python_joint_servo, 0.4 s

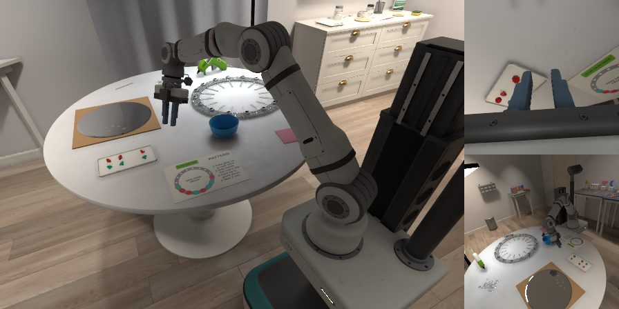R joints 70 37 72 22 79 66, 344 -543 94, 31 23 -92, -61 79 0, 24. Torso joints 270. Base. Camera 497 261 557, -35 -70 -62, -89 46 -2
arm.servo_j([1.225, 0.645, 1.262, 0.388, 1.373, 1.157])
arm.gripper.move(0.024)
torso.move(0.270)
base.move(0.000, 0.000, 0.000)

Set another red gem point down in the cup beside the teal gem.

arm.servo_j([1.188, 0.626, 1.321, 0.407, 1.340, 1.138])
